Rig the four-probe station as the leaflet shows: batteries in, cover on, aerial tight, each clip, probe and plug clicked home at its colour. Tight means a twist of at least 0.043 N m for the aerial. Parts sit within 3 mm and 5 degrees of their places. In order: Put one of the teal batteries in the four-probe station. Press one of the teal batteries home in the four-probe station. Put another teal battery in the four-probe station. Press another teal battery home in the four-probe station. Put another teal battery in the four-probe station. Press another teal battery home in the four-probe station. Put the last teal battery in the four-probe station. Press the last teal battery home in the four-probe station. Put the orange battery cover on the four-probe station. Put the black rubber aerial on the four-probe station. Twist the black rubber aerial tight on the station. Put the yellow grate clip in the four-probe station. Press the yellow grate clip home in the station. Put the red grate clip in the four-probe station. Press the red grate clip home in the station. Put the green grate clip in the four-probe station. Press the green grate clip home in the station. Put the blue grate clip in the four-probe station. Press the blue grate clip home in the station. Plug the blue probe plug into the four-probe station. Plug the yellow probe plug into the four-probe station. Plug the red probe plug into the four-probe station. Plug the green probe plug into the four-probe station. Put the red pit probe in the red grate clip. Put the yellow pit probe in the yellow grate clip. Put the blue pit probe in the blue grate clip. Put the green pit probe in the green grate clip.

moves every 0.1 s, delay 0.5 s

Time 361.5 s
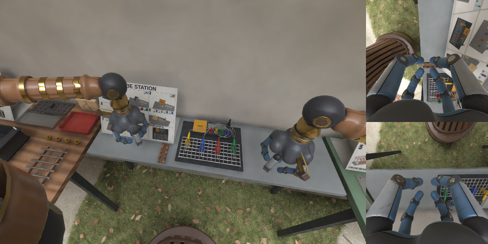C550 R589645322500600500443500582036t500472679i528500679m500528679r472500679e672583260 L450650355501600502443499582029t500524679i525500679m500476679r476500679e353564317

hold
hold
hold
hold
hold
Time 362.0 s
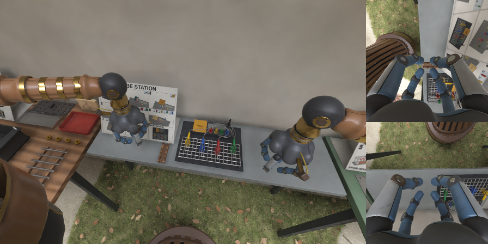C550 R589645322500600500443500582036t500472679i528500679m500528679r472500679e672583260 L450650355501600502443499582029t500524679i525500679m500476679r476500679e353564317

hold
hold
hold
